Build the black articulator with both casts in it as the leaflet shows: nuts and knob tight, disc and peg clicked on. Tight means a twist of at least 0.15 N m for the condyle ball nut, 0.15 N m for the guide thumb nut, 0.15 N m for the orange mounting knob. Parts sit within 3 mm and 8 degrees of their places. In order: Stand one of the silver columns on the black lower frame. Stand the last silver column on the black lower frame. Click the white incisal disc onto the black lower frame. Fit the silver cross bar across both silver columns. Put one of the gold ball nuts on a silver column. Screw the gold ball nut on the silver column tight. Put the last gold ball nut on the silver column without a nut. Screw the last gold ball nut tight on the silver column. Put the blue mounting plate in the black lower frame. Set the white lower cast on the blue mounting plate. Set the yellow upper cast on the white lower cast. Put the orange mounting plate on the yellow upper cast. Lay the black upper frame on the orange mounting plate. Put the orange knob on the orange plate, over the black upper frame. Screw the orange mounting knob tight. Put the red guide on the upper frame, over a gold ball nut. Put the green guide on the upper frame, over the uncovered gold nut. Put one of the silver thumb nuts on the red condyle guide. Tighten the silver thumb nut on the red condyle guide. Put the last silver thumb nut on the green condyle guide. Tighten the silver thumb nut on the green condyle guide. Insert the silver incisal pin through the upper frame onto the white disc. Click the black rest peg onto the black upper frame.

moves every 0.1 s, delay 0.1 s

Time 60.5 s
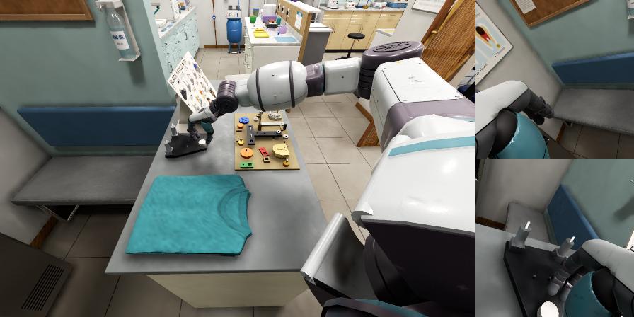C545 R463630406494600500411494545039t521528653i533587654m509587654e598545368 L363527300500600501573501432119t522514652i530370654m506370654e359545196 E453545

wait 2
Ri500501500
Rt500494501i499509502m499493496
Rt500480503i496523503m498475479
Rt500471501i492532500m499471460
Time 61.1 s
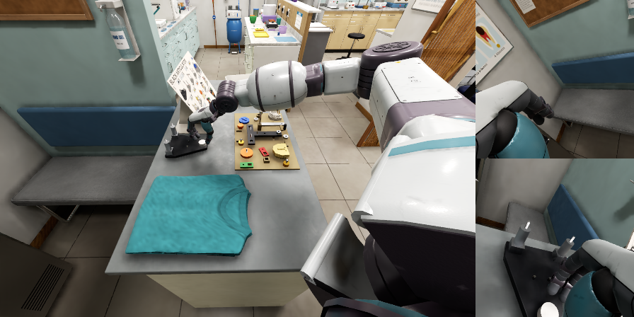C545 R463630406494600500411494546040t521527653i533590655m509586653e597545368 L363527300500600501573501432119t522514652i530370654m506370654e359545196 E453545

Rt500470499i493530497m500478451
Rt500476496i492519495m501491467
Rt500486497m501498481
Ri497503499m501500492
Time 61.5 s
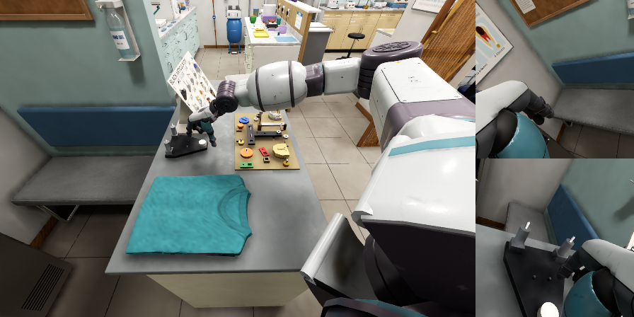C545 R463630406494600500411494546078t521492653i524627654m508554601e597545368 L363527300500600501573501432119t522514652i530370654m506370654e359545196 E453545

hold
hold
R514495507500505499500t500508501i500489502
R528489514500510499500t500511502i500488502
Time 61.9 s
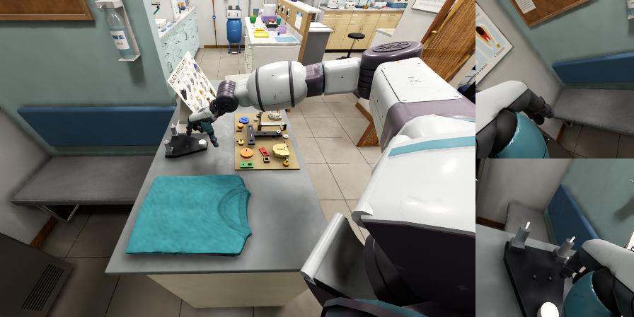C545 R463630406494600500411494545086t521486652i522630653m509554593e597545368 L363527300500600501573501432119t522514652i530370654m506370654e359545196 E453545

R542484521500515499500t500513501i500490501
R547482523500517500500t500511500i500493500
R550482526500518499500t500510500i500492500
R550482527500518499500t500510500i500491500
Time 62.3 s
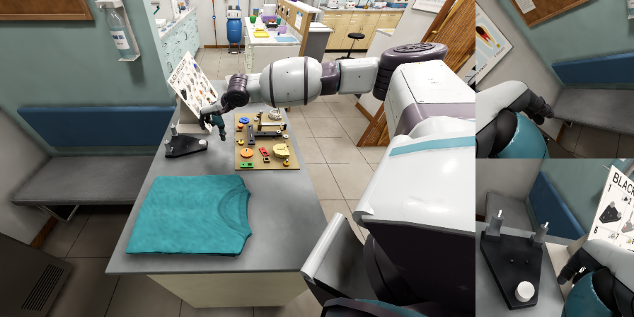C545 R478625413495600501421495561064t522501653i522616655m509554593e608545363 L363527300500600501573501432119t522514652i530370654m506370654e359545196 E453545

R550482526499518498500t500509499i500490498
R551481526499518498500t500510492i500489492
R551481526500518498500t502510486i502490487
R551481527500519499500t502509484i502491484
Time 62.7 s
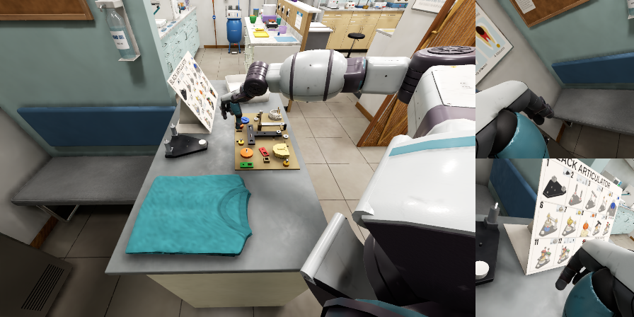C545 R498618424497600501439497579044t522514651i522601652m509554593e620544355 L363527300500600501573501432119t522514652i530370654m506370654e359545196 E453545

R551481526500519499500t502506488i503492489
R551481527500518498500t501506493i502491494
R550483527499518498500t500505497i500497499
R550487527499518499500t500503499i500497500e512502490
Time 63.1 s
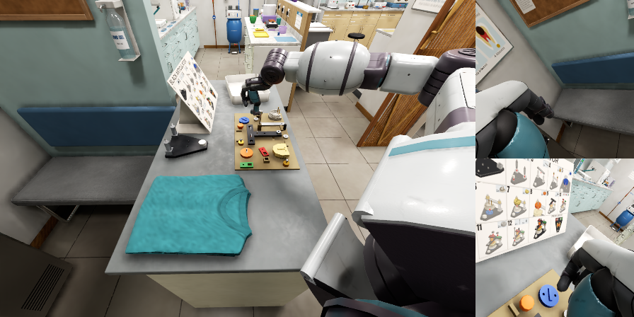C545 R519610435498600501461498592027t524524634i525589635m509554593e629543349 L363527300500600501573501432119t522514652i530370654m506370654e359545196 E453545

R550498526499519499500t500505500i500497500e510504491 Le500502502
R547513524500518498500t500501500
R535530519500515499500t500503500
R523549511500512498500t500500499i500498499
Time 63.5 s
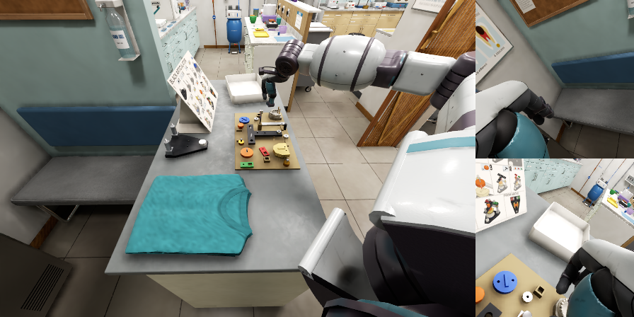C545 R539608445499600500486500599020t524529634i525585635m509554593e633544345 L363526300500600501573501432119t522514652i530370654m506370654e359545197 E453545

R510551506500507499500t501504498i501495498m500500497
R502545502t500502500i500500501m499500500
R499536500t500501500i500499500m499500500
R499526499t500500501i500502501m500500501
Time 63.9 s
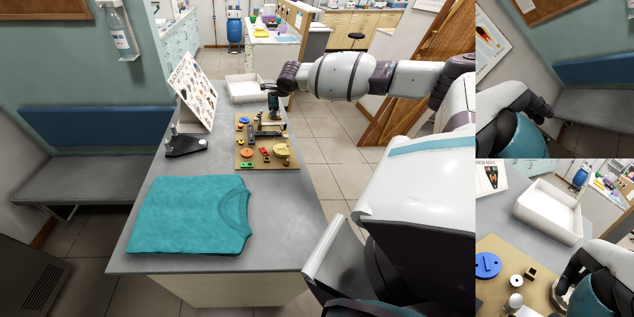C546 R546627448500600499497501600016t525532632i526582634m509554591e631544346 L363526300500600501573501432119t522514652i530370654m506370654e359546196 E453545

R500514500
hold
hold
hold
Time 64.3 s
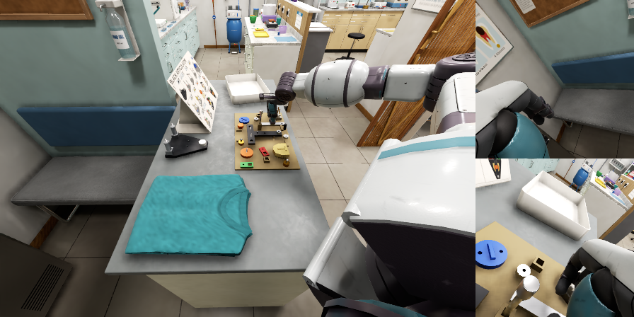C545 R545634448500600500497500600017t524532633i526584635m508554592e629545348 L363526300500600501573501432119t522514652i530370654m506370654e359546197 E453545

R499510500
R498520501
R498523502
R499516502
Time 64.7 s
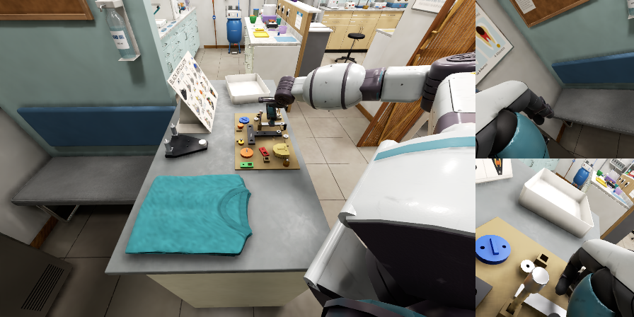C545 R545639448500600500497500600017t524532633i526584635m508554592e628545349 L363526300500600501573501432119t522514652i530370654m506370654e359546197 E453545

R500509500
Rm500500501
hold
hold
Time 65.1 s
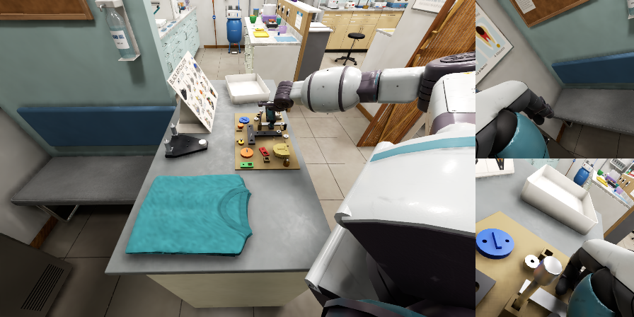C545 R545642449500600500497500600017t524532633i526584635m508554593e627545350 L363526300500600501573501432119t522514652i530370654m506370654e359546197 E453545

hold
hold
hold
R500500501
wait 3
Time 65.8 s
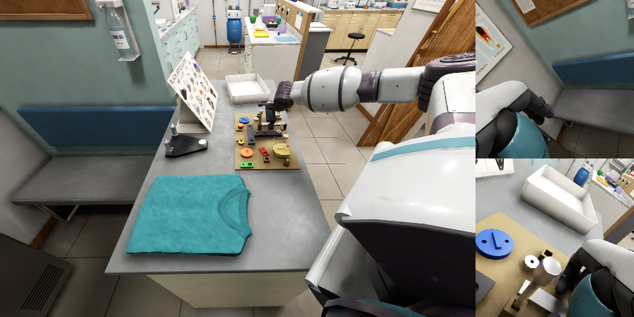C545 R545642449500600500497500600017t524532633i526584635m508554593e627545350 L363526300500600501573501432119t522514652i530370654m506370654e359546197 E453545

R500501500
hold
hold
R500501501
hold
hold
R500500500
hold
R500501500i499501500
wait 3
R501501500
R501502500
hold
hold
R501500500
R501498500t500502500i500499501
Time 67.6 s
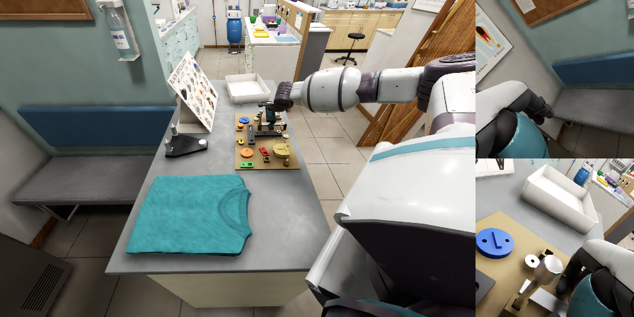C545 R545642449500600500497500600017t524532633i526584635m508554593e627545350 L363527300500600501573501432119t522514652i530370654m506370654e359546197 E453545

Rt500505500i501496501
Ri501495500
Ri501494500
Rt499497500i500495500
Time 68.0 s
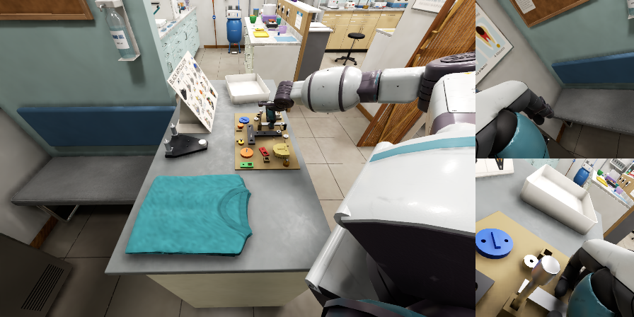C545 R545642449500600500497500600011t525536633i526580635m508554593e627545350 L363526300500600501573501432119t522514652i530370654m506370654e359546197 E453545

Ri500495500
Rt500497500i501495500
Ri501495500
Rt500502499i500499499m500500499
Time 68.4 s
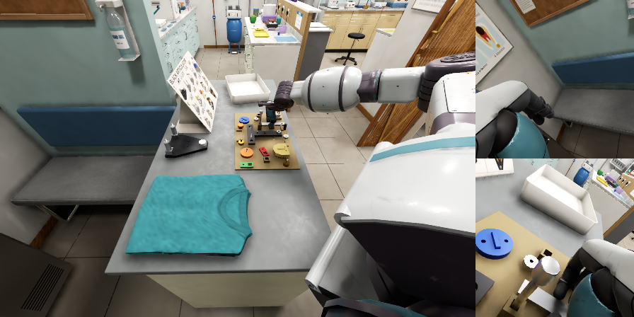C545 R545642449500600500497500600011t524533633i527574636m509554593e627545350 L363526300500600501573501432119t522514652i530370654m506370654e359546197 E453545

Rt500504499i500499498m500500496
Rt500503499
Rt500503499i500498499m500500496
Rm500500496
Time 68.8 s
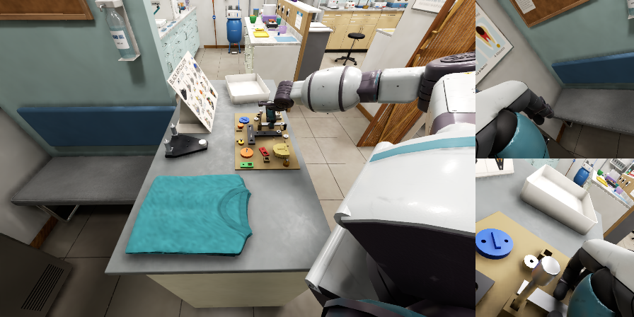C545 R545642449500600500497500600008t524536633i527573635m509554589e627545350 L363526300500600501573501432119t522514652i530370654m506370654e359546197 E453545

Rm500500496
Ri500497499m500500496
Rm500500497
R500495500m500501497
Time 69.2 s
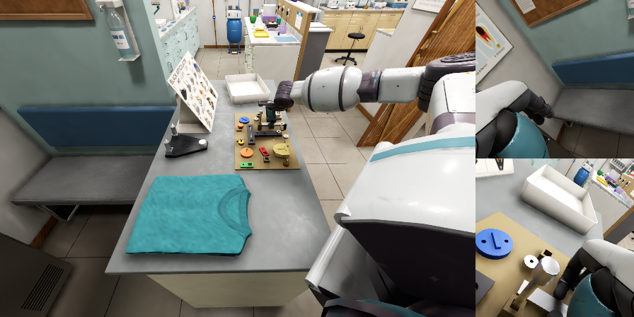C545 R545642449500600500497500600007t524536633i527573635m509555584e627545350 L363526300500600501573501432119t522514652i530370654m506370654e359546197 E453545

R500485500t500502499i501496499
R499471500t500503499i501495498m500500498
R499459500
R499451498m500500498
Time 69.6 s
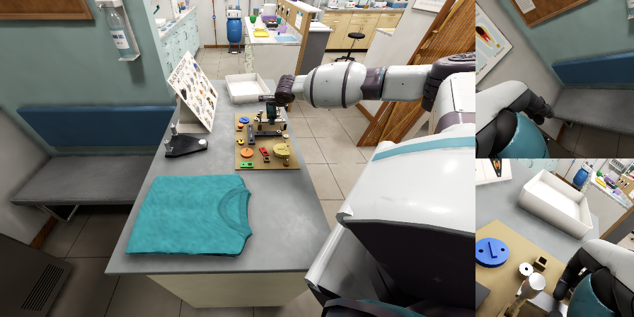C546 R545634448500600500497500600007t524536633i527573635m509555582e629545348 L363526300500600501573500432119t522514652i530370654m506370654e359546196 E453545

R496447497500499500500
R491446493500495500500e508500493 Le500500499
R484448488500488500500e506501494
R474452482499482500500e504501495
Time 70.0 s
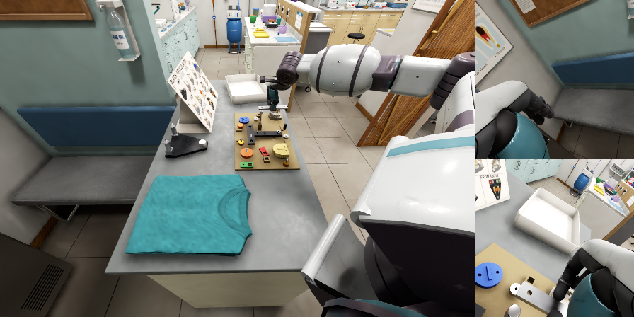C545 R543614447500600500493500600007t524536634i527573635m509555580e632543345 L363527300500600501573501432119t522514652i530370654m506370654e359546197 E453545

R467461476499481500500e501500499
R460476471499481500500
R455487468500481500500
R454497467499481500500
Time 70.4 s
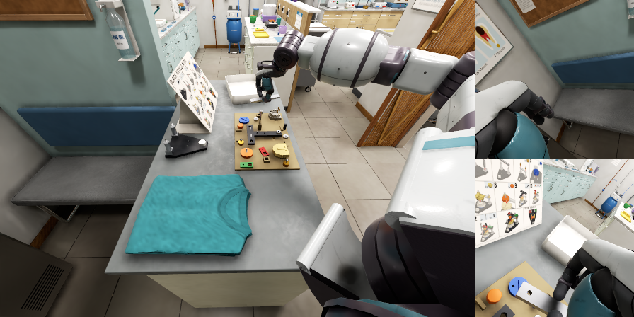C545 R529599437500600500467500594007t524536634i527573635m509555580e633544345 L363527300500600501573500432119t522514652i530370654m506370654e359546197 E453545

R454503467499481500500
R453506468499481500500
R451507470499481500500
R449507472499481501500
